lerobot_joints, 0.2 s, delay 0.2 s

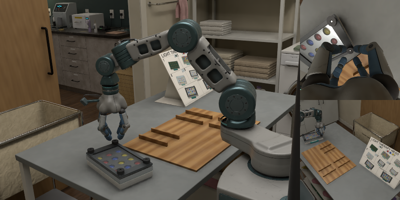R joints 22 -44 32 85 0 63 110, 622 103 96, 0 0 -100, 4 -100 0, 35, tips 0 -27 157, 27 0 157, 0 27 157, -27 0 157. Torso joints 580. Base. Camera -276 959 634, 61 -73 -32, -78 -63 -5
{"j1.pos": 22.1, "j2.pos": -44.2, "j3.pos": 31.8, "j4.pos": 85.3, "j5.pos": 0.2, "j6.pos": 62.8, "j7.pos": 109.8, "grip.pos": 22, "thumb_x.pos": 0.0, "thumb_y.pos": -27.1, "thumb_z.pos": 156.9, "index_x.pos": 27.0, "index_y.pos": 0.0, "index_z.pos": 156.9, "middle_x.pos": 0.0, "middle_y.pos": 27.0, "middle_z.pos": 157.2, "ring_x.pos": -27.3, "ring_y.pos": 0.0, "ring_z.pos": 157.1, "t1.pos": 579.7, "forward.pos": 0.0, "left.pos": 0.0, "turn_left.pos": 0.0}

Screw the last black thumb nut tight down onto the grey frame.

{"j1.pos": 22.1, "j2.pos": -44.3, "j3.pos": 32.4, "j4.pos": 85.8, "j5.pos": 0.2, "j6.pos": 61.7, "j7.pos": 109.9, "grip.pos": 22, "thumb_x.pos": 0.0, "thumb_y.pos": -26.4, "thumb_z.pos": 157.0, "index_x.pos": 27.1, "index_y.pos": 0.0, "index_z.pos": 156.8, "middle_x.pos": 0.0, "middle_y.pos": 26.8, "middle_z.pos": 157.1, "ring_x.pos": -27.4, "ring_y.pos": 0.0, "ring_z.pos": 157.3, "t1.pos": 579.7, "forward.pos": 0.0, "left.pos": 0.0, "turn_left.pos": 0.0}
